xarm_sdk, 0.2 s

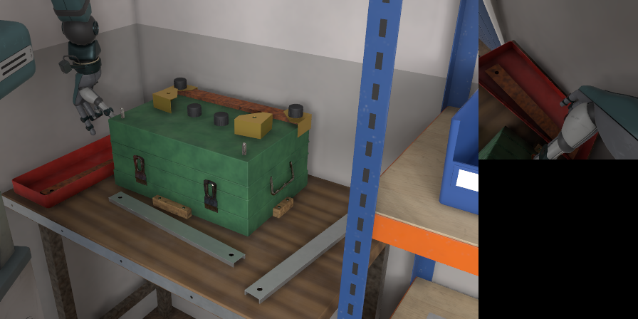R 578 -14 117, -20 -52 -83, 46 70 -55, 71, tips 15 -12 123, 15 105 124, 6 44 78. Base. Camera -583 -465 634, 88 9 -46, 9 -100 -1
arm.set_servo_cartesian([578.1, -13.9, 116.7, -146.4, 5.8, 150.3])
arm.set_gripper_position(631)
arm.move_thumb(15.1, -11.8, 123.1)
arm.move_index(15.1, 105.0, 123.7)
arm.move_middle(5.8, 44.1, 77.6)
base.move(0.0, 0.0, 0.0)

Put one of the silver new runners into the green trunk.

arm.set_gripper_position(638)
arm.move_thumb(15.0, -12.5, 123.4)
arm.move_index(14.7, 105.5, 123.9)
arm.move_middle(5.8, 43.5, 74.8)
base.move(-0.1, 0.0, 0.0)
